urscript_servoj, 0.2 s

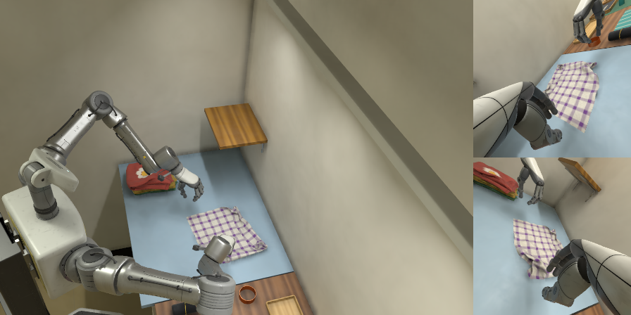R joints 88 79 -120 125 27 -24 73, 575 -256 911, 1 0 -100, 83 55 1, 30, tips 15 28 135, 25 74 135, 6 74 135, -11 74 131. L joints 96 51 -119 108 45 -17 63, 653 76 913, 1 -1 -100, -64 77 -2, 29, tips 15 -28 134, 25 -73 135, 7 -73 135, -11 -74 131. Torso joints 717. Base. Camera -132 -1042 2435, 50 54 -68, 77 -63 7
servoj([1.5331, 1.3701, -2.0921, 2.1799, 0.4657, -0.4175, 1.2771]) # right
rq_move(182) # right
set_thumb([0.015, 0.028, 0.135]) # right
set_index([0.025, 0.074, 0.135]) # right
set_middle([0.006, 0.074, 0.135]) # right
set_ring([-0.011, 0.074, 0.131]) # right
servoj([1.6706, 0.8928, -2.0722, 1.8907, 0.7801, -0.2975, 1.0937]) # left
rq_move(183) # left
set_thumb([0.015, -0.028, 0.134]) # left
set_index([0.025, -0.073, 0.135]) # left
set_middle([0.007, -0.073, 0.135]) # left
set_ring([-0.011, -0.074, 0.131]) # left
set_torso([0.717])
set_base([0.000, 0.000, 0.0000])

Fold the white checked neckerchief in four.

servoj([1.5171, 1.3831, -2.0882, 2.2144, 0.4470, -0.4390, 1.2819]) # right
set_middle([0.006, 0.073, 0.135]) # right
servoj([1.6822, 0.9100, -2.1009, 1.9144, 0.7892, -0.2691, 1.0628]) # left
set_thumb([0.014, -0.028, 0.134]) # left
set_base([0.000, 0.000, 0.0001])
